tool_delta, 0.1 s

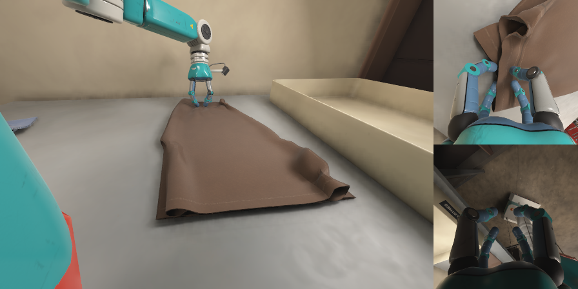R 474 -20 -119, 0 100 1, -92 1 -40, 40, tips 0 -27 123, 27 0 123, 0 27 123, -27 0 123. L -54 174 567, 3 96 -27, 76 -20 -62, 28, tips 0 18 124, 28 0 122, 0 -24 123, -21 0 123. Base. Head 43 32. Camera 992, 0 52 85, 100 0 0

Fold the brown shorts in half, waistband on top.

R500500500500500500501t500500500i500500500m500500500r500500500 L498502505497495499490t500494500i497500501m500505500r505500500
